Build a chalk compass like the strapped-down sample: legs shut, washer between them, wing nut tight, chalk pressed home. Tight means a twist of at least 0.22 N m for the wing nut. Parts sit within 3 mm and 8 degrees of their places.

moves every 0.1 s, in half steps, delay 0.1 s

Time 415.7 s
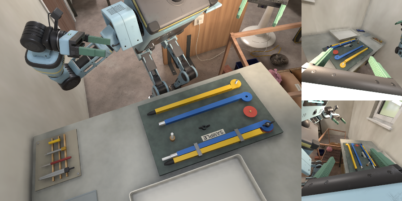C558 R453606367596529499512458410110e382662388 L578618396453533418413499550110e642636498

hold
B500501496
B502504484
B504507469
B506510454
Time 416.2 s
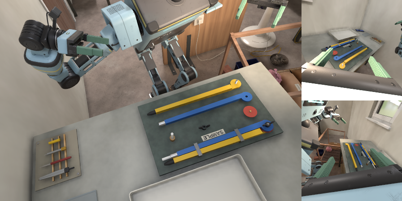C558 R449606369596529494507458410110e379662393 L575618392449533420416499554110e644636491

B507513443
B508515435
B508516430
B509515429
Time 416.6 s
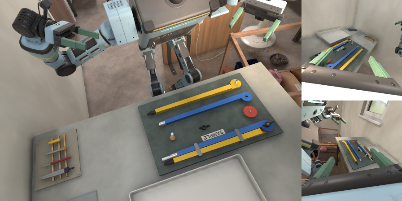C558 R435606379593529476490458410110e371662416 L563618378435533432427499569110e649636462

B508514432
B508514438
B506512449
B504509461
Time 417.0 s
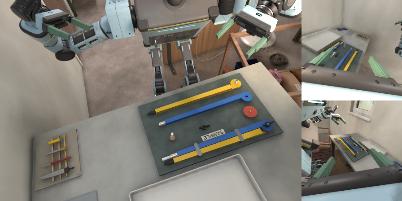C558 R423606392587529459474458413110e367662439 L549619366423533445442499581110e649636433

B503505476
hold
hold
hold
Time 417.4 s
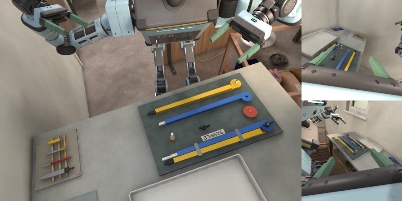C558 R420606394585529456470458415110e366662444 L545619364421533448445499584110e648636426

hold
hold
R502502498 L502502498
R508506494496496504500 L508512492502494498500
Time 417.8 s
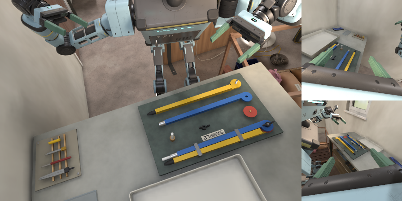C558 R420606394585529456470458415110e366662444 L545619364421533448445499583110e648636427

R516512486490494510500 L518524482506486496493
R530520474484490518500 L530542470510476494500
R540528466480484524494 L540558462514468492478
R549534457474480528500 L545566455516464492500
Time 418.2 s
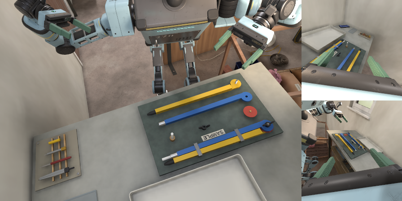C558 R426610389584535459483446418105e366659444 L551627358432540439432496573090e649637428

R555540449470478532488 L549570451516460490476
R559542445466478534500 L555576449518456490500
R561542445466478536483 L557580451518456488497
R561542445466476536500 L559584455520454488500e490504480
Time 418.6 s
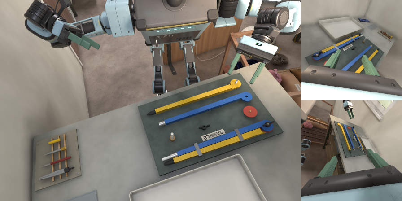C558 R439619378581547464512427432079e364646445 L562644348457553427413495548064e648639426

R559542445466476536478 L560584459520452488500
R559544443466476536500 L554574463516456490500
R561542441466476536483 L544562467514464490500
R561542441466476534500 L532546478512474492500
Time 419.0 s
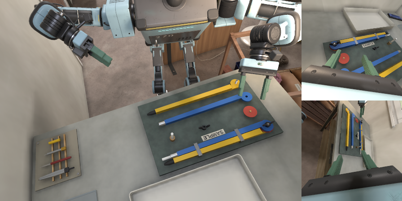C558 R451629366572560465544421456045e368615446 L574660340485565425402498518064e645642421

R561542443466476534492 L522530486508484496500
R559542443466476534500 L510514494504492498500
R561540443466476534500
R561540441466476534500
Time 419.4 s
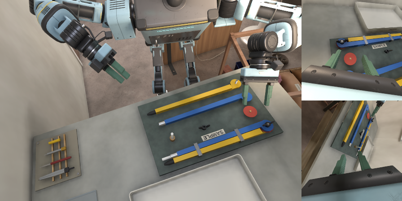C558 R464638354562569462569429485037e379598433 L577664338493568427401500510064e644642419

R561540441466478536500
R561538441466478536500
R561538441466476534500e579464433 L500500500
R561538441466476534500e571486429
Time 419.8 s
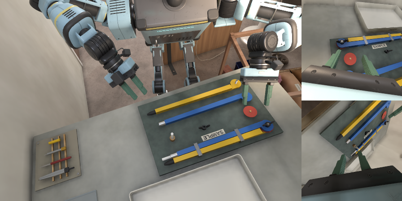C558 R476647341550574454586451514037e396587418 L577663338493568427401500510064e644642419

R561538441466476534500e569498429
R561536441466478534500e561516427
R559534443468478532500e539548420
R549530449472482526500e519572422
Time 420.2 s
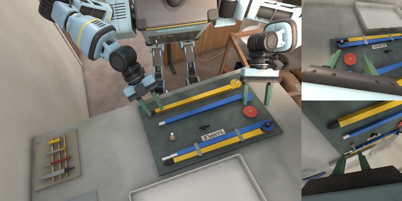C558 R489656329539574445590481539037e408591402 L577664338493568427401500510064e644642419

R539524456476486522500e509582430
R530516470482490516500e505572448
R520510480488492510500e504554466
R508504490e500530484
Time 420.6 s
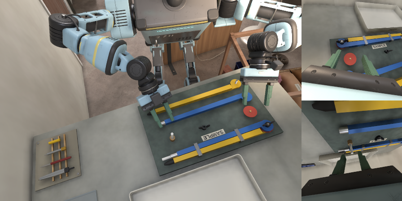C558 R495660321535571439587499549037e410606390 L577664338493568427401500510064e644642419

R502500496498500502500
hold
hold
hold
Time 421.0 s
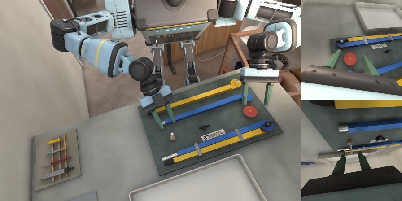C558 R496660321534571438587500549037e410607389 L577664338492568427401500510064e644642419

R500508494500492500500 L498518496
R502516486500486500500 L498534494
R506526478500482498500e492540486 L496544492
R510528474500482498500e496550480 L498542492e500512500
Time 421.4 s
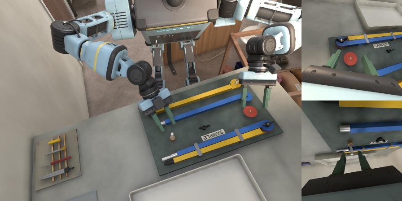C558 R497663318540571442583500556037e409611388 L576669337492568427401500510064e644645419

R512528476500488500500e506540480 L498538492e500508500
R514518480e510536482 L500528494
R510510488e508524488 L500516498
Re500512496
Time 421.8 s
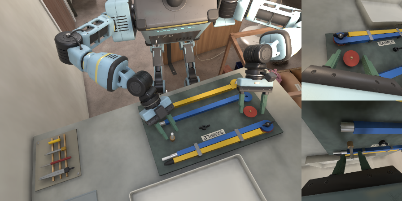C558 R499668314543571444580500561037e410619384 L576676335492568427401500510064e644647418

R500498500
R500502502500500500463 L500500500500500500480
R500502500 L500502500
hold
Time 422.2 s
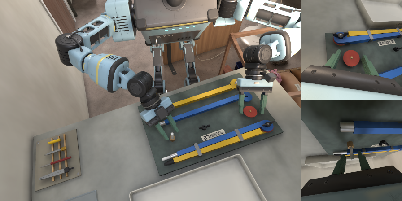C558 R499668314543571444579500561022e410619384 L576676335492568427401500510049e644647419

hold
hold
hold
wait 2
R500484500 L500484500
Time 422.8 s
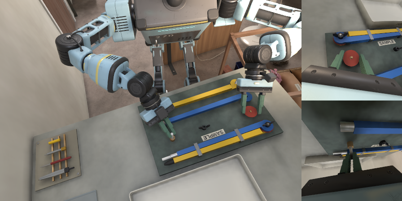C558 R499668314543571444579500561008e410619384 L576676335492568427401500510046e644647419

R498466502 L498468502
R492458510502504500500 L494466510498510500500
R480462522508506498500 L490476518498522500500
R459470549516512494500 L484486530500534500500
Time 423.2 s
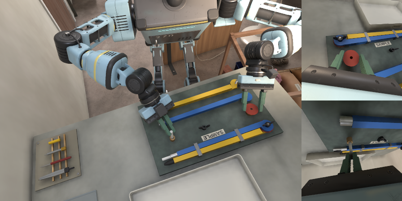C558 R498661315542571444581499559008e408615387 L575670337488567427401500516046e645645421

R435480573524520492500e439490543 L478494538500542500500
R421484587528524492500e429494553 L477498546500548500500
R417486591532526492500e427498559 L477498548500550500500
R415486595532526492500e427500567 L477498548500552500500
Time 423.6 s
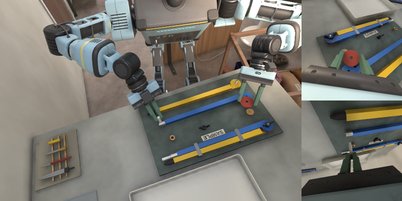C558 R484656331539578451588485545008e394613398 L571669345466567434411500546046e650644430

R415490597534526492500e429506571 L477500550500554498500
R415490597534526490500e433516573 L477500552500552500500
R417490597532526490500e437522577 L479498550500552500500
R415494597532526492500e441530579 L479500550500552500500
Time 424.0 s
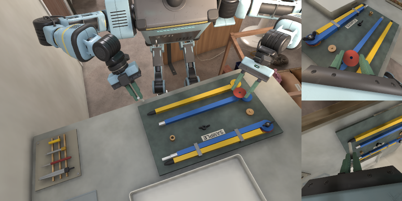C558 R466653352537585462593470521008e379616414 L566669357444567452435500576046e652643436

R415496599534526492500e445540581 L481500550500550500500
R417496597534526492500 L483500544500544500500
R417498597534528492500 L486500536500536500500
R421498591532526492500 L490500526500526500500
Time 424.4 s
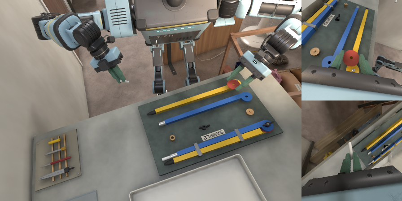C558 R448652373537590476592461495008e368626433 L562668367431567474465500594046e652644436

R431500581528522492500 L494500518500518500500
R449500561520516494500
R466500540514510496500
R484500520
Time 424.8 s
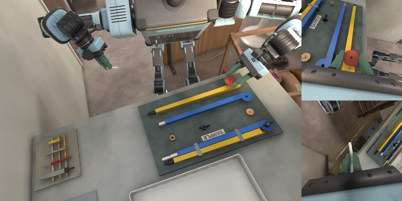C558 R435652389539591485587458475008e364636445 L561668370428567482475500597046e652644436

R494500504504502500500
R500500500
hold
hold
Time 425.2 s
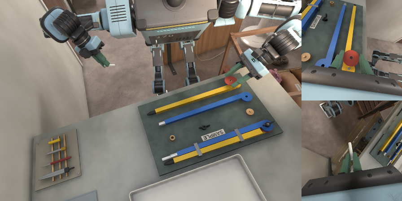C558 R434652390539591488587459472008e364636445 L561668370428567482475500597046e652644436

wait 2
R498500500
hold
R496500500500502500500
R496500500
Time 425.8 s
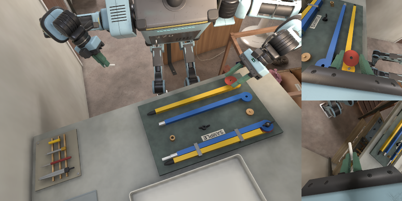C558 R434652390539591487587459472008e364637445 L561668370428567482475500597046e652644436

R494500498500504500500
R492500498
R492502500502504500500
R492502500502506500500
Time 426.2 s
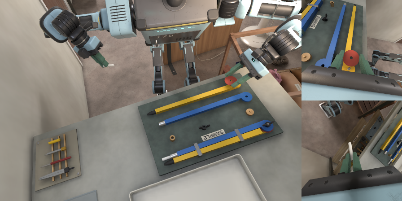C558 R432652390539591487586459469008e364637446 L561668370428567482475500597046e652644436

R490502500502506500500
R490502500500506500500
R490502498500506500500
R490502498502506500500
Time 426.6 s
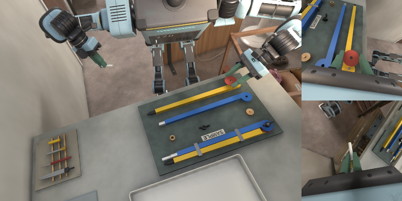C558 R430652390538591486584459465008e363639448 L561668370428567482475500597046e652644436

R492502498502506500500e498508504
R492504498502506500500e498510504
R494504498502504498500e498508504 Le498494502
R496504498502504498500
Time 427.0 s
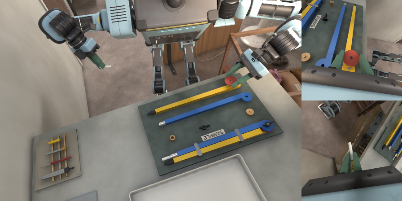C558 R429653390538591486582459461008e363640448 L561668370428567482475500597046e652644436

R496504498
R498506498502502500500 L500502500
R500504496502502500500
R502504494502502500500e500500496
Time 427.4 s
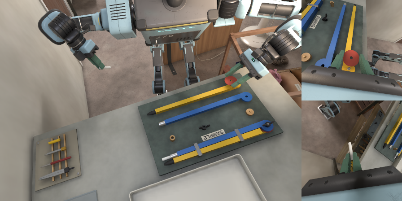C558 R428654389539591486582459459008e363640448 L561668370428567482475500597046e652644436

R504502494e500498496
R506502494e500494496
R508502494500500498500e500492496
R508502496502500498500e502492496
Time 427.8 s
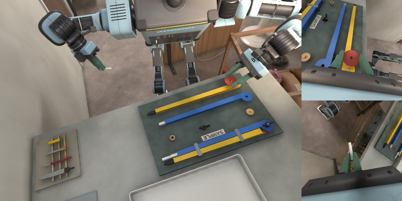C558 R429655388539591486581459458008e363639447 L561668370428567482475500597046e652644436

R506500496e502492494
R506500496e502494494
R506500498500498500500e504536468
R506500498e507556454
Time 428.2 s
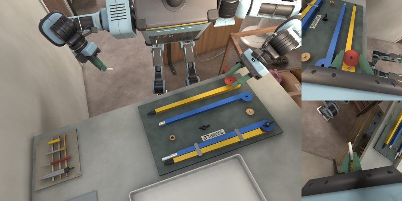C558 R430655387539591487581459457008e363639446 L561668370428567482475500597046e652644436

R512498494500496500500e513570432
R524500490502492500500e521578408
R538498486504488500500e527576390
R548494481504484502500e532564376
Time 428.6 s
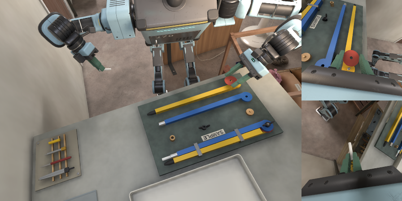C558 R428655388541590486578457455008e364645446 L561668370428567482475500597046e652644436

R556492477502480504500e532548376
R558488477502480506500e531524386
R554486479e529504400
R546486483500484506500e521492426
